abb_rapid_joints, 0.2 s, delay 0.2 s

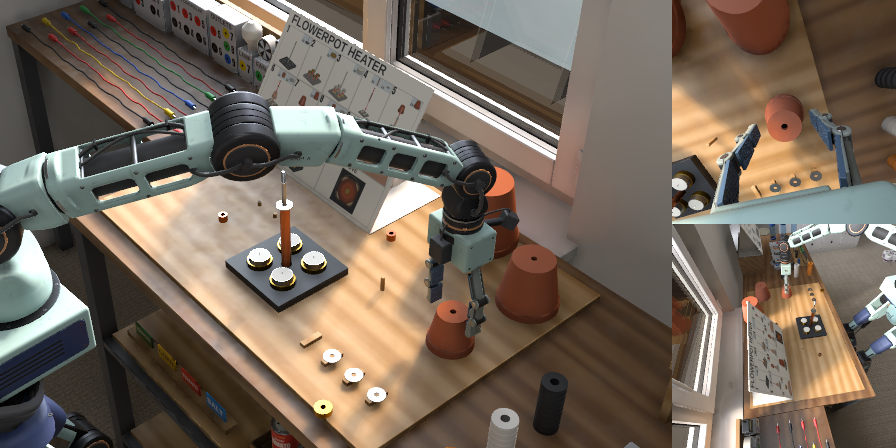R joints 38 70 14 47 -15 65 -16, 604 -364 88, 0 0 -100, -18 -98 0, 87. Torso joints 356. Base. Camera -378 -1082 1217, 55 56 -62, 71 -70 0
MoveAbsJ [38.0,69.6,14.3,46.7,-14.6,64.8,-16.3], vmax, fine, tool0;
g_MoveTo 86.6;
Set_torso [356.4];
Set_base [0.0,0.0,0.0];

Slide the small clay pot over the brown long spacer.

MoveAbsJ [38.0,70.1,14.1,46.8,-14.6,64.1,-16.4], vmax, fine, tool0;
